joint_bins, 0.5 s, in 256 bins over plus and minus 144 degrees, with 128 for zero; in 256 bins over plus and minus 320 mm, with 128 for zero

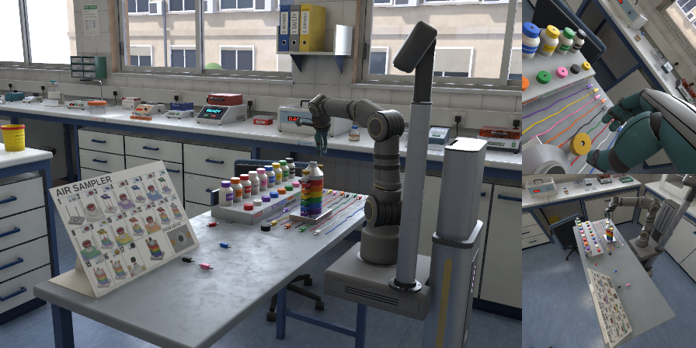R joints 48 -5 22 96 -29 67 58, 388 -234 243, 0 0 -100, 21 -98 0, 37, tips 11 14 104, 18 65 105, 3 64 105. Torso joints 436. Base. Camera -364 1462 606, 50 -83 -24, -86 -52 1

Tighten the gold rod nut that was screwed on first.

125 127 116 119 153 128 81 122 128 128 128 128 128 128 128 128 128 128 128 128 128
